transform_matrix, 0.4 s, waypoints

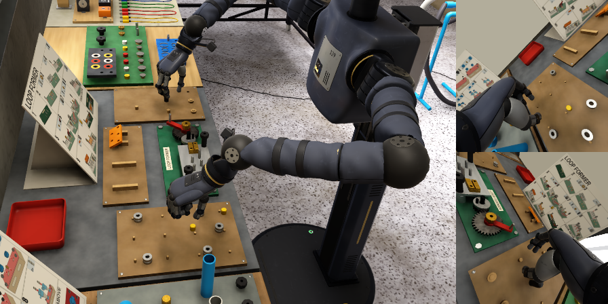R 513 -268 83, 0 0 -100, 85 52 0, 39, tips 15 20 124, 24 73 125, 6 73 125, -10 40 66, -21 39 59. L 555 333 111, 0 0 -100, -98 19 0, 19, tips 15 -23 124, 15 -71 126, 6 -44 74, -10 -41 66, -22 -39 60. Base. Camera 685 1108 890, -21 -77 -60, -97 21 8
right matrix: -0.521 0.853 0.001 0.513 0.853 0.521 0.004 -0.268 0.004 0.003 -1.000 0.083; gripper: 0.039; thumb: 0.015 0.020 0.124; index: 0.024 0.073 0.125; middle: 0.006 0.073 0.125; ring: -0.010 0.040 0.066; little: -0.021 0.039 0.059
left matrix: -0.188 -0.982 -0.003 0.555 -0.982 0.188 0.000 0.333 0.000 0.003 -1.000 0.111; gripper: 0.019; thumb: 0.015 -0.023 0.124; index: 0.015 -0.071 0.126; middle: 0.006 -0.044 0.074; ring: -0.010 -0.041 0.066; little: -0.022 -0.039 0.060
base: 0.000 0.000 0.000

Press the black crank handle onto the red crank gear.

right matrix: -0.336 0.942 0.002 0.526 0.942 0.336 0.002 -0.341 0.001 0.002 -1.000 0.073; gripper: 0.038; little: -0.021 0.039 0.060
left matrix: -0.188 -0.982 -0.003 0.555 -0.982 0.188 0.001 0.333 0.000 0.003 -1.000 0.111; index: 0.015 -0.071 0.125; ring: -0.010 -0.040 0.066; little: -0.021 -0.039 0.060
base: 0.000 0.000 -0.001
